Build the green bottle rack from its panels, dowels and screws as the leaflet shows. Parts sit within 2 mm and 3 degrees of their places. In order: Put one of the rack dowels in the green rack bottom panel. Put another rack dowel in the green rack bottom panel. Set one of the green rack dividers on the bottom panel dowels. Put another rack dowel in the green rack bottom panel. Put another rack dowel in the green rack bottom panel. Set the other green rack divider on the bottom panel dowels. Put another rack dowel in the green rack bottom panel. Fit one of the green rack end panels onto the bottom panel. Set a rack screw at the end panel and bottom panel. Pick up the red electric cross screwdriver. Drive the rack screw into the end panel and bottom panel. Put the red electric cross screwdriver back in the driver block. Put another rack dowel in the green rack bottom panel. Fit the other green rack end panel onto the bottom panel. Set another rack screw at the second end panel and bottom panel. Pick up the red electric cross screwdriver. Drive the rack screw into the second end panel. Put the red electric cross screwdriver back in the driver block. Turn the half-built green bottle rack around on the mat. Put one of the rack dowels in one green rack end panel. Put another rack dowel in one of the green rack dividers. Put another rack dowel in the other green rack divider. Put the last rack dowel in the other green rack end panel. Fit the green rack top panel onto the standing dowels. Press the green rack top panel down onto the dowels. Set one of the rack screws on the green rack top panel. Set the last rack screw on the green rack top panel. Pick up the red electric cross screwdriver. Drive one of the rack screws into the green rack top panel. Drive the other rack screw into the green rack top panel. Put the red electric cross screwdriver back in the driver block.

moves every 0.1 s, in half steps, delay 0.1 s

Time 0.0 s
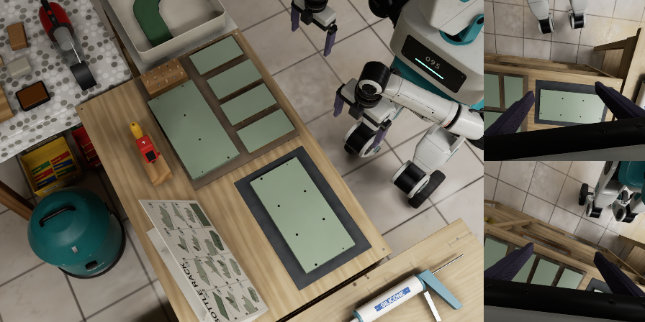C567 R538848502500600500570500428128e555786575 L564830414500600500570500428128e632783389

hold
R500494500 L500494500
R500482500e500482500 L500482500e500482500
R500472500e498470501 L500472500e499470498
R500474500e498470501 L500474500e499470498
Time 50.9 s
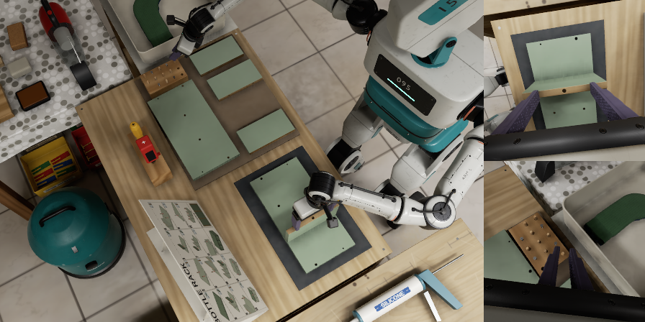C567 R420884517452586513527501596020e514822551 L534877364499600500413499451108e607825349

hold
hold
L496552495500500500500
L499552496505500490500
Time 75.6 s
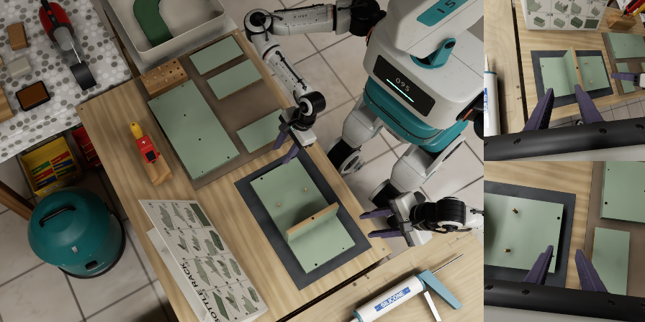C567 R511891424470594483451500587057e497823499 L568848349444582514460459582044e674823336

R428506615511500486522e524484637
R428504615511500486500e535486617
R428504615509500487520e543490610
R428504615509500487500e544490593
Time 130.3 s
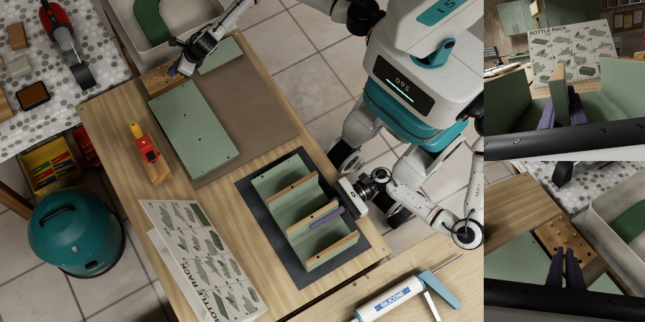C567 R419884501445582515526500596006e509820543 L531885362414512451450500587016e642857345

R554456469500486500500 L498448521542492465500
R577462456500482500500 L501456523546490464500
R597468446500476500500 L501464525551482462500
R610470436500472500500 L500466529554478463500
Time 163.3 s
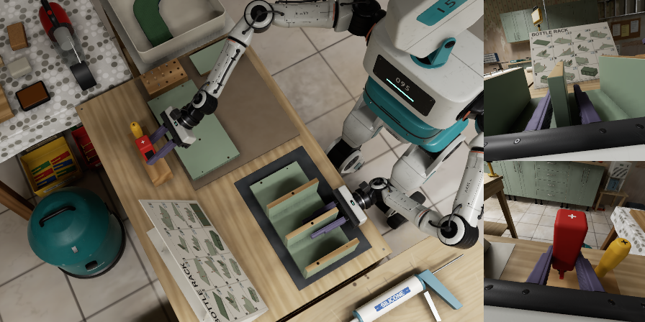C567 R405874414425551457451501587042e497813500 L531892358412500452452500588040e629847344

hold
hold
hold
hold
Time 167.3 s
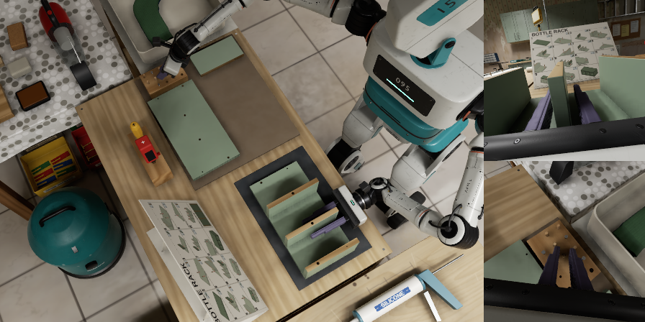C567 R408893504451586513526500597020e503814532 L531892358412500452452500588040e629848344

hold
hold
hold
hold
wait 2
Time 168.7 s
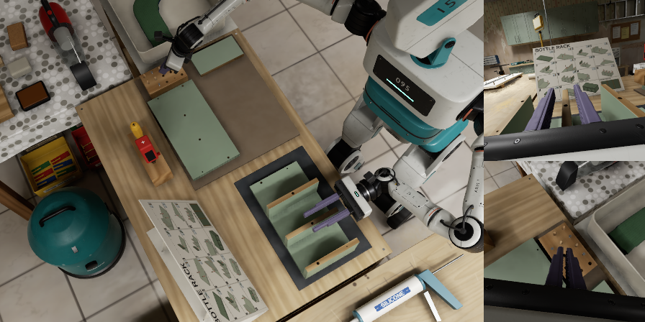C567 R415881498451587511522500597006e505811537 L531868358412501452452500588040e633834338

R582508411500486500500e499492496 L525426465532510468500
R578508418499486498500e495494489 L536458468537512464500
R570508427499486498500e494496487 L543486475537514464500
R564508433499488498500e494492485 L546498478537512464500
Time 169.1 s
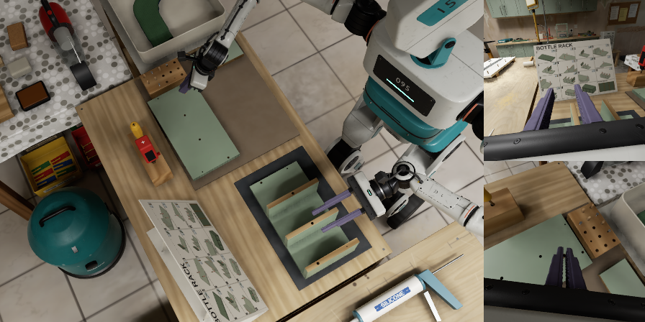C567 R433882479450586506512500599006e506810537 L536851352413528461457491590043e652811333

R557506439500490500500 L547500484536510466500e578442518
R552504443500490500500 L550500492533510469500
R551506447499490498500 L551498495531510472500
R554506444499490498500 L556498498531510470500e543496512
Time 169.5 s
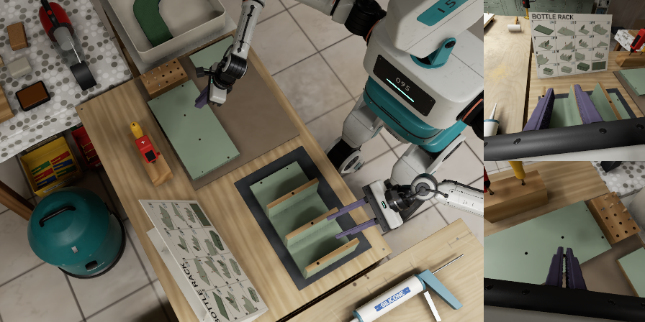C567 R446883465449586502504500600006e504808533 L547850348420557479461478589043e670800337

R560506436500488500500 L565498502532510468500e535516506
R565506431500488500500 L573498506534512467500e526520505
R573506422500486500500 L565498508531512470500e515516502
R582508411499484498500 L553498509524510476500
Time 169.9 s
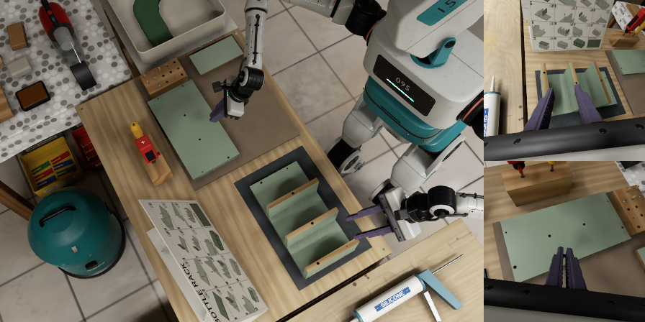C567 R459884451449586498495500600006e501806525 L560848348434575501461465585043e679801339

R589508405499484498500 L533500507516506483500
R591508406500484500500 L513500502
R591508406500484500500e494490404
R591510406500484500500e501492398
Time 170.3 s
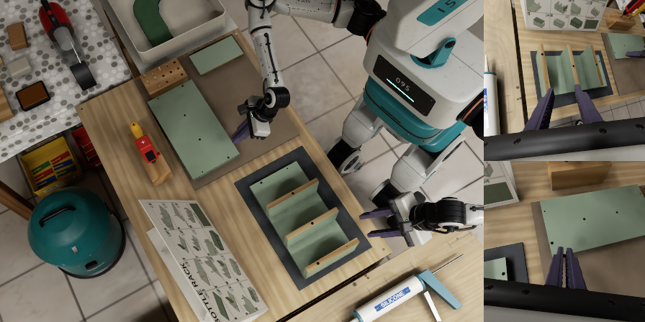C567 R478886431450586492483500599006e498805507 L568848349444582514461459582043e680802339

R587508407499484498500e509498397
R583508413499484498500e514504406
R565506431498486501500e516502426
R546502453498490501500
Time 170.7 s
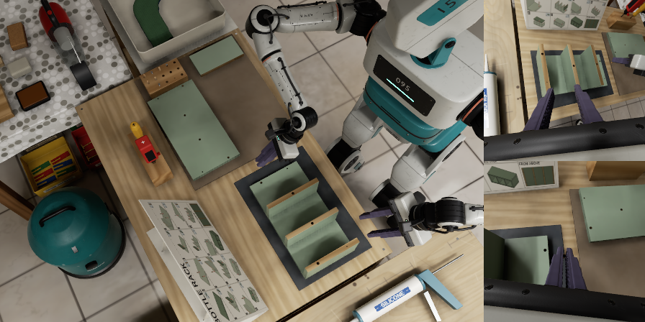C567 R497888411451586486472499596006e500804484 L568848349444582514460460582043e680802339

R526502474
hold
hold
hold
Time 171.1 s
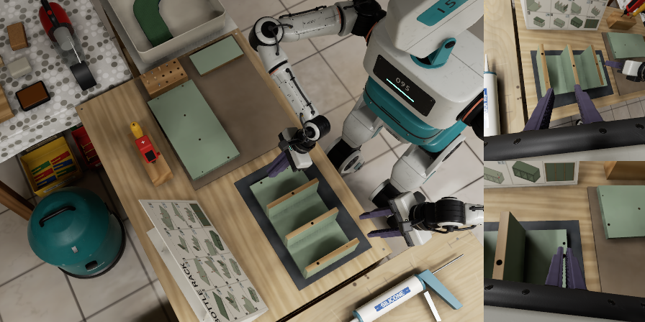C567 R504888404452586484468500595006e502805477 L568848349444582513460460582043e680802339

hold
hold
R498498501
hold
hold
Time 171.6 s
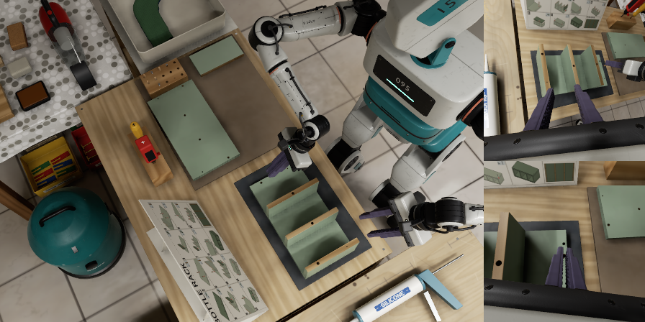C567 R504888405452586484468500595006e502804477 L568848349444582513460460582043e680802339

R481506493
R462514486
R458522483
R462526486
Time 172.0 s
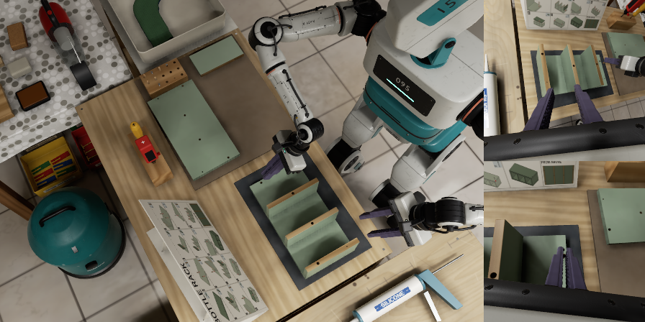C567 R498890403452586484468500595006e501806478 L568848349444582513460460582043e680802339

R479522492
R494516495
R500516500
R498518501
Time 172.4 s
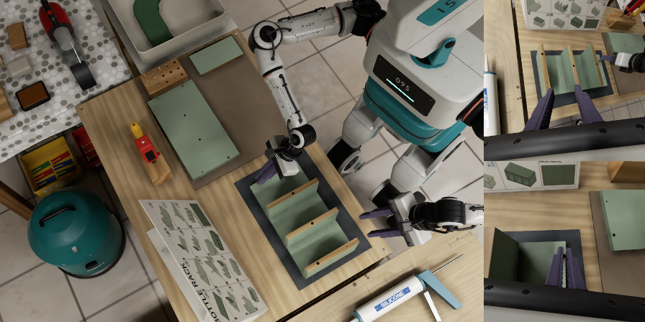C567 R494895401452586484468500595006e501809477 L568848349444582513460460582043e680802339

R498512501499500498500
hold
hold
R498514499
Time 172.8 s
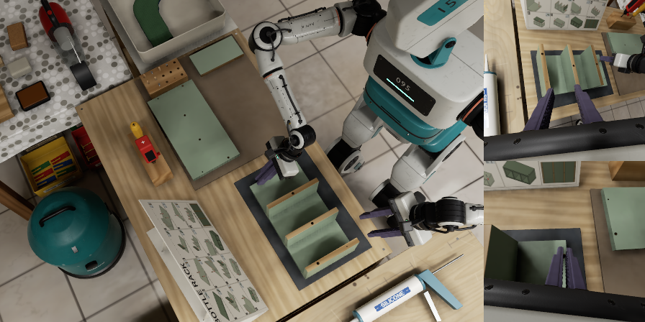C567 R495896401452586483467500595006e501810477 L568848349444582513460460582043e680802339

R496522499501500498500
R495526497
R493530498
R493528498
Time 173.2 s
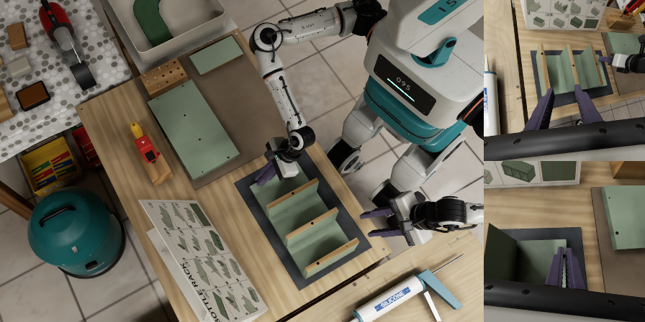C567 R495898401453587484467500595006e501811477 L568848349444582513460460583043e680802339

R494522500
R496510499500500500500
R500498500500500500511
R500496500
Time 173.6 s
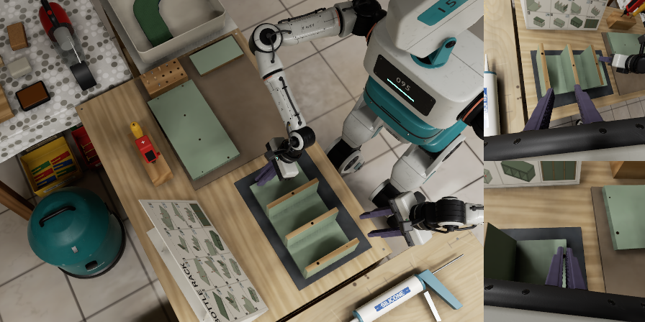C567 R494898401453587484467500595006e501811477 L568848349444582513460460582043e680802339

hold
R500496500
hold
hold
hold
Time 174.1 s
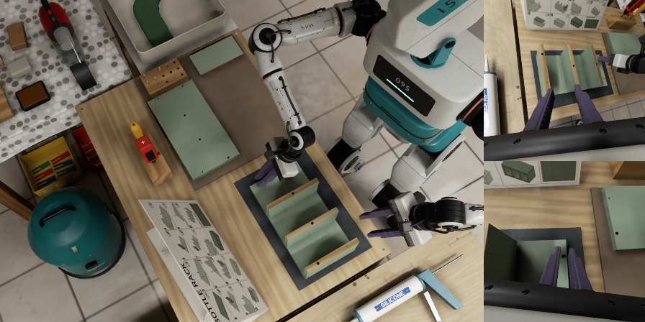C567 R495897401453587484467500595017e501811477 L568848349444582513460460582043e680802339

hold
hold
R502502499
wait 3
R501476502
R497456511498506501500
R481460549491532498500e491476540
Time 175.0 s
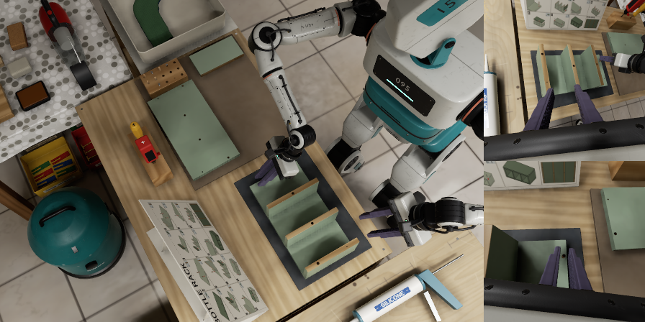C567 R495894401453586484468500595017e501810477 L568848349444582514460460582043e680802339

R467478591486558494504e487488560
R460494618483574491500e483500584
R458502627481580491523e486508594
R459504629481582491500e493510596
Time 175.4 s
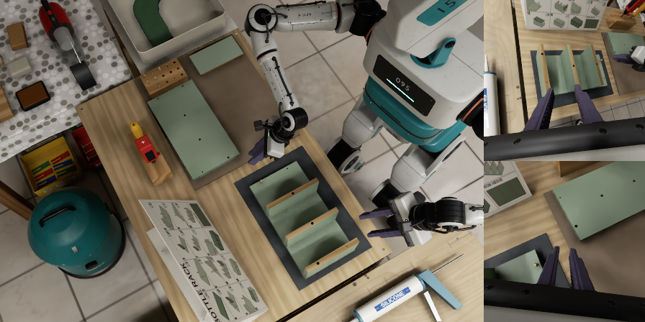C567 R487890422452588495513512598032e498807490 L568848349444582514460460582043e680802339

R459504629481582491518
R459504629481582491500
R461504628483582491518
R462506626482582489500
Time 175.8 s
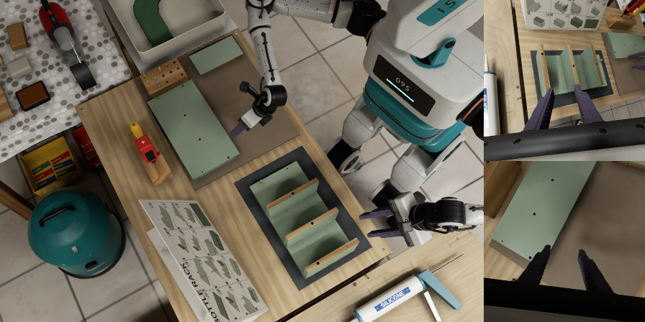C567 R478891450460591509568523569069e498810514 L568848349444582514460459582043e680802339

R462506626481582491518
R462504624481582491500
R464504623481580491513
R463504622481580491500
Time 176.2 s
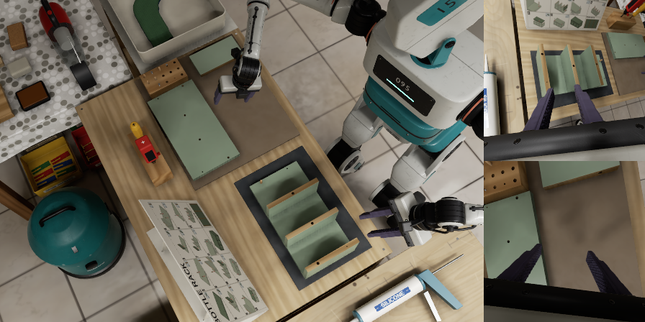C567 R470892478476596515597523511105e505814536 L568848349444582514460459582043e680802339

R463504622481582491500
R463502620481582491500
R462504618483580491500
R463504613483576492500
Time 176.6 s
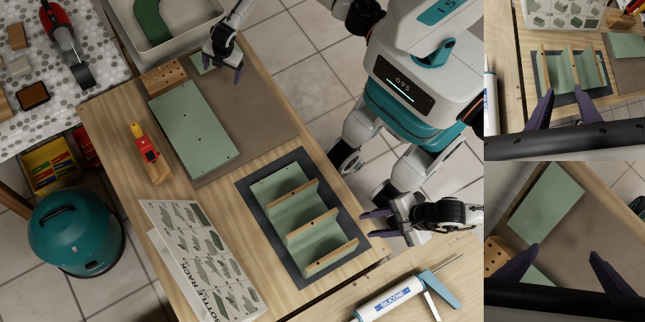C567 R462892505492599510585512449108e516818553 L568848349444582514460459582043e680802339

R466502602483570492500
R473500577488554495500
R482502551493534498500
R490502524498516499500
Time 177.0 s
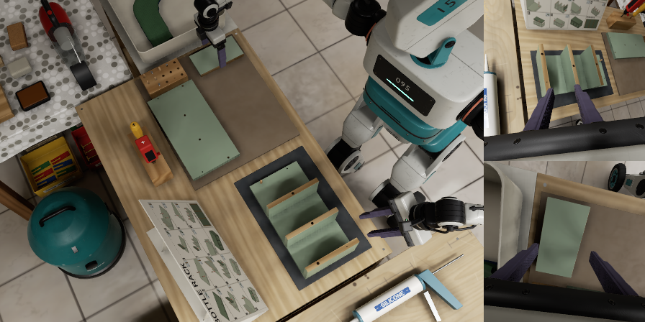C567 R455893524500600501553501415108e521819558 L568848349444582513460460582043e680802339

R496500507
hold
hold
hold
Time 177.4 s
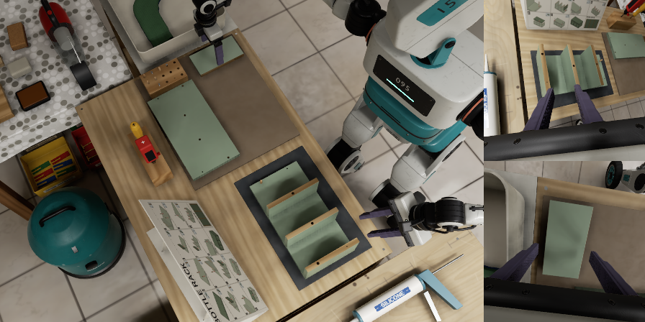C567 R454893526501600500549500413108e522819558 L568848349444582513460460582043e680802339

hold
R500514500
R499530498
R502538499
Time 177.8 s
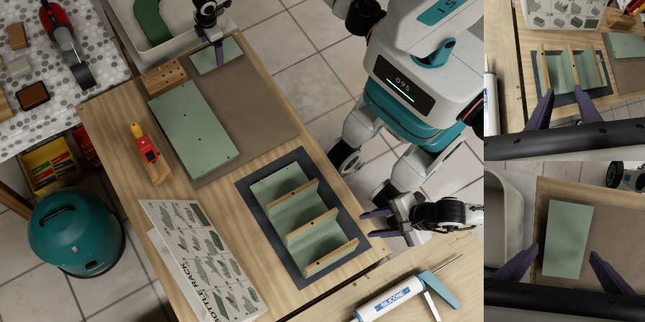C567 R454895526500600500549500413108e522819558 L568848349444582513460460582043e680802339

R502538499
R499530498
R500522500
R500512500
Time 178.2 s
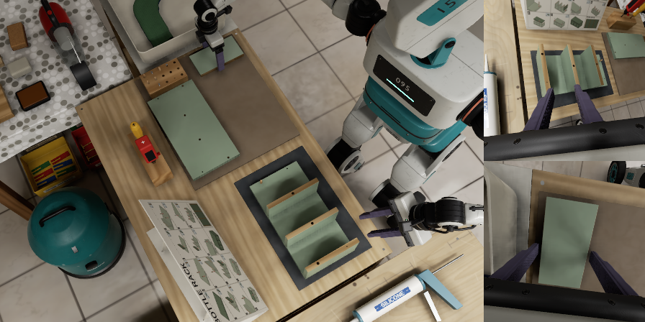C567 R454902526501600500549500413108e521819557 L568848349444582513460460582043e680802339

hold
hold
R501500502500502500460
R501500502500502500460
R500500500500500500460
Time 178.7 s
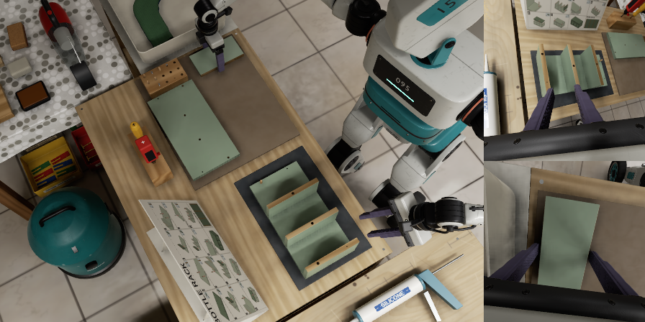C567 R454903526500600500549500413108e520819557 L568848349444582513460460582043e680802339

R500500500500500500460
R500500500500500500490
R500500500500500500490
R500500500500500500490
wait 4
R500478500 L484502517502502501500
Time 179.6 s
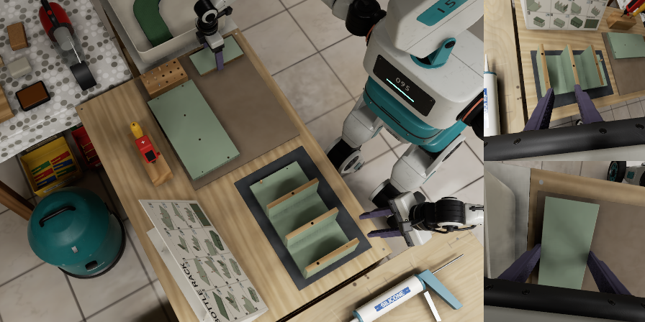C567 R454903526500600500549500413094e520819557 L568848349444582513460460582043e680802339

R503456495499496502500 L465504537505502503500
R512444471497478509500 L445508560507504504500
R525442445494456516500 L427510578512506505500e430480488
R538454418491434526500 L415512588512506507500e416478490
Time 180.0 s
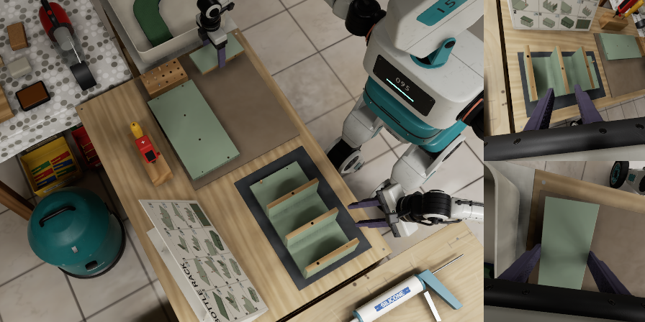C567 R456894522495600498559501419094e523819560 L558849359443580519463455581043e673801338

R549468398486418531500 L412512591513506509497e408484494
R557474389487412533500 L411512595515508508500e406486499
R558472385487410533500 L411512595515508508500e399492505
R559472382484410532500e527512515 L411512593513506509500e399496511
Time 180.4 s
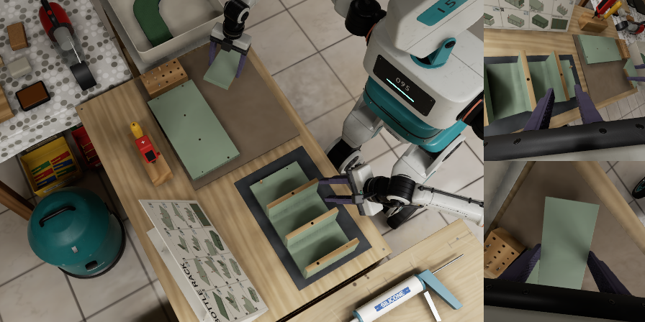C567 R467887500477595481593516467094e533820567 L539852379441575530470445578043e653796336

R561472384484410532500e517512509 L409510594513506509496e395502519
R562472386485410534500e507506504 L409510594515506508500e395510525
R566472384485410534500e494504495 L411512593515506508500
R566472384485410534500 L415510588512506507500
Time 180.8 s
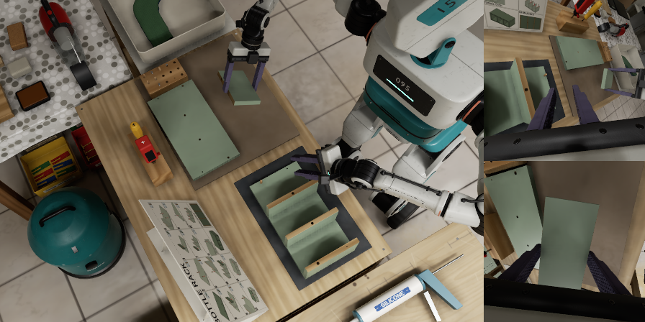C567 R481881475476586455587539529094e537822569 L519855400439568540477436573036e630797340

R568472386485410534500 L423508579511506507500
R571472387485410534500 L440506559508504506500
R571472389485410534500 L461504539506502505500e461514522
R567474397487414533500 L480502518503500503500e483502511
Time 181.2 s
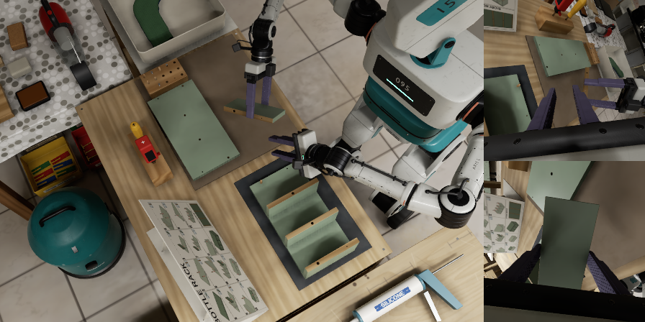C567 R496875450494576435538562569094e530821565 L505856416439563548482430569036e612803347

R560476407488424531500
R546482430490442522500
R531488455494462514500
R515494479496482507500
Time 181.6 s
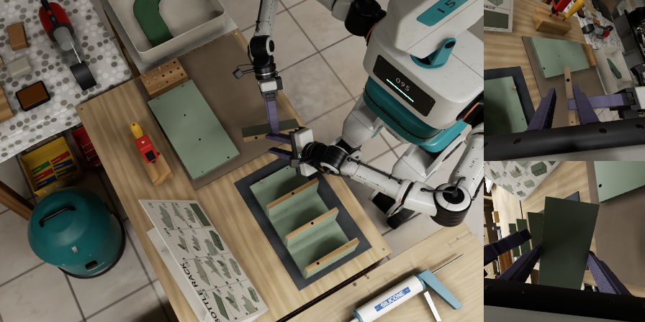C567 R508870432515571431488570570094e516817553 L503857417438562548483429569036e610803348

hold
hold
R500498500
L496502501
L486512510
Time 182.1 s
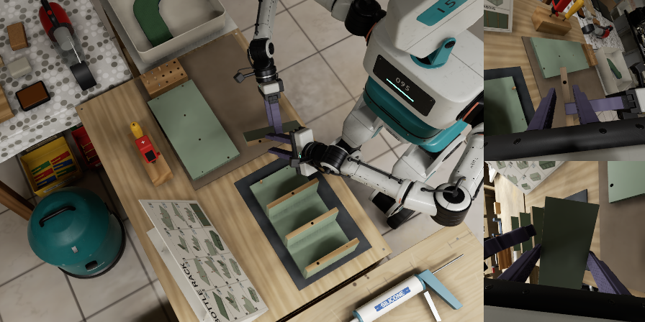C567 R509870431516571431483571569094e514817550 L503857417438562548483429569036e610803348

L476524524
L465536531
L460540533
L465534529e463524530
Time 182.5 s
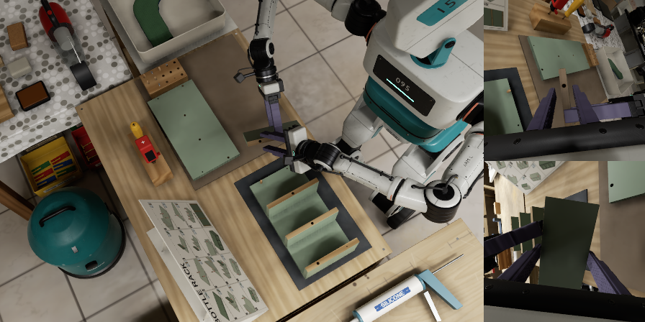C567 R510870431516571431483571569094e514817550 L498861421438562548483429569036e604806352

L473526523501500502500e472514525
L486514510
hold
hold
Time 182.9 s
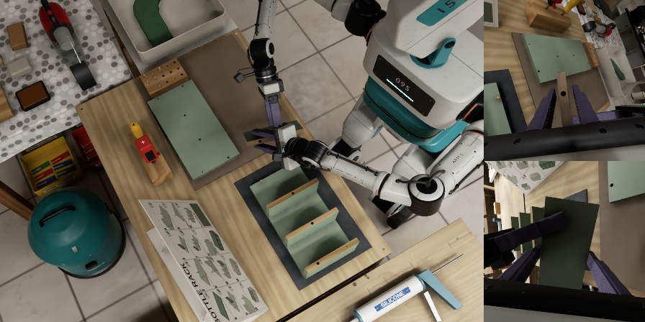C567 R509870431516571431483571569094e514817550 L492867426438562549483429569036e598810357

L500500500500500500464
L500500500
hold
hold
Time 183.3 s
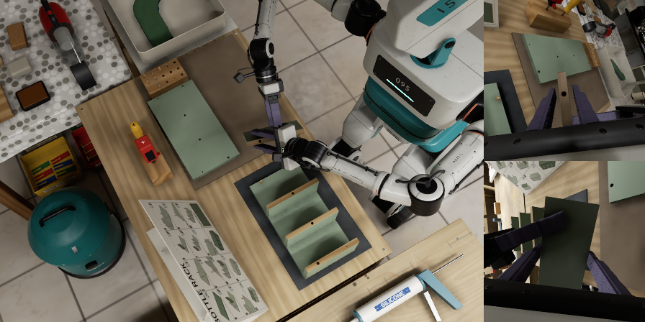C567 R509870431516571431483571569094e514817550 L492867426438562549483429569034e598810357

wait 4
R500500500500500500516
hold
hold
hold
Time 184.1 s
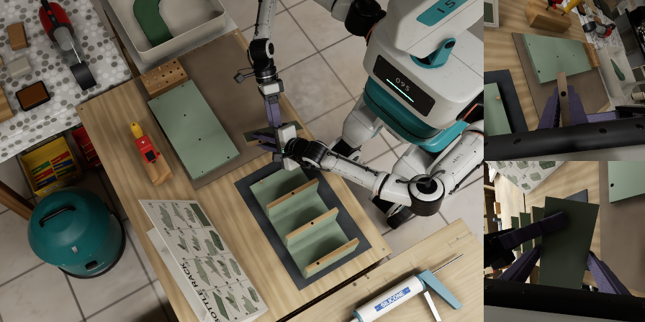C567 R510870431517571431483571569094e514817550 L492867426438562549483429568016e598810357

hold
hold
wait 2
R496484516
R488468537
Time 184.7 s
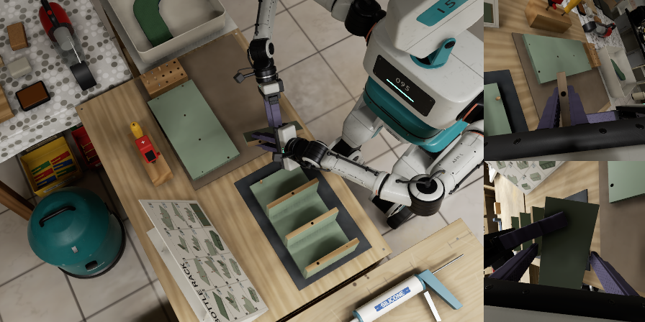C567 R509870431517571431483571569110e514817550 L492867426438562549484429569016e598810357

R464468561506504505500
R435482578514512511490 L500500500498500499500
R412502583521518515500 L500506494491498497500
R395522583526522517470 L502512485481494493500
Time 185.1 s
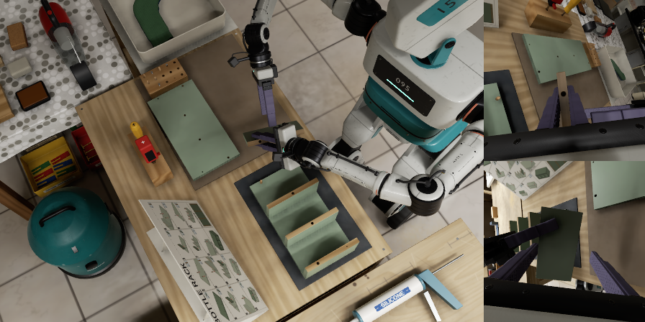C567 R501864443511574434483567573110e521818558 L492867426438562548483430569016e598810357

R390532585527524519500 L505520475469488486500
R388532587527524519460 L507526467457484481500e472412569
R388530587527524519471 L506528458448480478500
R388530587527524519470 L505526455445480477500
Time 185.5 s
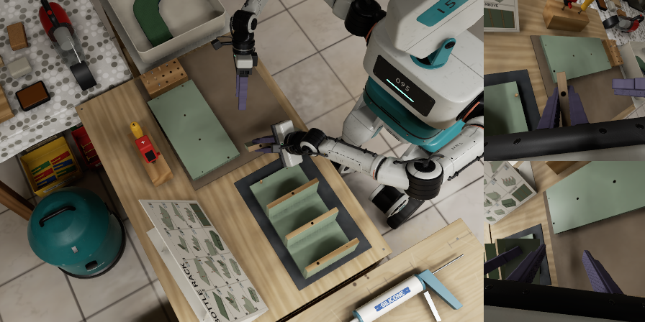C567 R478869461490586449489550586069e523818560 L493872421441576528472449581016e594796366

R388528587527524521500 L508524456448480480500e464484582
R397526581527524519500 L508520462456484484500e467514558
R437516548516516512500 L506510477474490489500e478536517
R479506515 L503504495e490550482
